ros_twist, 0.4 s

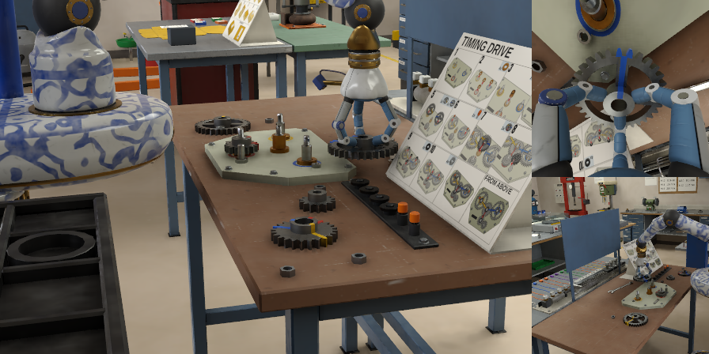R 593 11 58, 0 0 -100, 92 38 0, 36, tips 0 -28 132, 21 12 132, -21 12 133. Base. Camera 71 -1472 452, 21 94 -28, 97 -22 -3

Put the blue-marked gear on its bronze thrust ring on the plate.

twist: {linear: {x: -0.080, y: 0.034, z: 0.094}, angular: {x: 0.00, y: 0.00, z: -0.50}}
gripper: {position: 0.021}
thumb: {thumb_x: 0.000, thumb_y: 0.000, thumb_z: 0.000}
index: {index_x: 0.000, index_y: 0.000, index_z: 0.000}
middle: {middle_x: 0.000, middle_y: 0.000, middle_z: 0.000}
cmd_vel: {linear: {x: 0.000, y: 0.001}, angular: {z: 0.000}}
